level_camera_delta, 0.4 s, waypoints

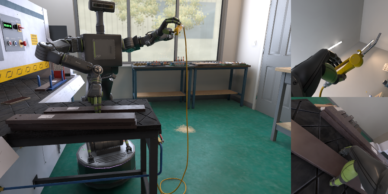R -265 342 1040, 0 100 1, 12 1 -99, 91, tips 15 -6 124, 24 100 125, 6 99 125, -10 41 61, -21 40 55. L 196 -111 1220, 93 9 -35, 6 91 41, 32, tips 15 -20 125, 21 -66 126, 4 -67 125, -12 -66 122, -27 -62 109. Base. Camera 359, 0 26 97, 100 0 0

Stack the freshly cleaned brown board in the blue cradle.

R487500495500503500499t500500500i500499500m500500500r500500505l500500503 L500500500500500500484t499487498i500506499m500503498r500502500 B500500500
